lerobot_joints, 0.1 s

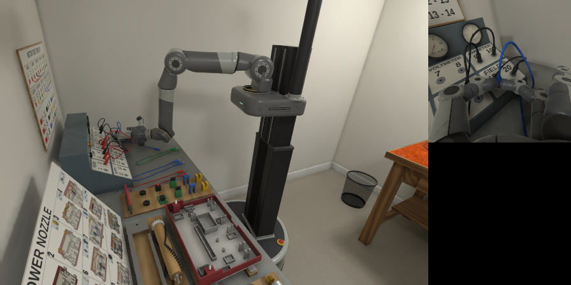R joints 10 83 -7 93 37 -91 140, 754 -234 68, 92 -37 -15, -40 -87 -29, 5, tips 0 -16 158, 30 115 165, 0 12 159, -30 100 174. Torso joints 919. Base. Camera 570 1033 609, -26 -87 -43, -96 26 6
{"j1.pos": 9.7, "j2.pos": 82.7, "j3.pos": -7.3, "j4.pos": 93.2, "j5.pos": 37.3, "j6.pos": -90.7, "j7.pos": 140.4, "grip.pos": 3, "thumb_x.pos": 0.0, "thumb_y.pos": -16.3, "thumb_z.pos": 158.2, "index_x.pos": 30.3, "index_y.pos": 114.8, "index_z.pos": 165.4, "middle_x.pos": 0.0, "middle_y.pos": 11.5, "middle_z.pos": 159.2, "ring_x.pos": -30.3, "ring_y.pos": 99.5, "ring_z.pos": 174.1, "t1.pos": 918.9, "forward.pos": 0.0, "left.pos": 0.0, "turn_left.pos": 0.0}

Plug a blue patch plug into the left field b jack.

{"j1.pos": 8.4, "j2.pos": 79.6, "j3.pos": -9.8, "j4.pos": 95.7, "j5.pos": 32.0, "j6.pos": -82.7, "j7.pos": 140.2, "grip.pos": 12, "thumb_x.pos": 0.0, "thumb_y.pos": -20.9, "thumb_z.pos": 157.9, "index_x.pos": 30.3, "index_y.pos": 119.6, "index_z.pos": 161.9, "middle_x.pos": 0.0, "middle_y.pos": 19.1, "middle_z.pos": 159.8, "ring_x.pos": -30.3, "ring_y.pos": 127.2, "ring_z.pos": 154.7, "t1.pos": 919.4, "forward.pos": -0.1, "left.pos": 0.0, "turn_left.pos": 0.0}
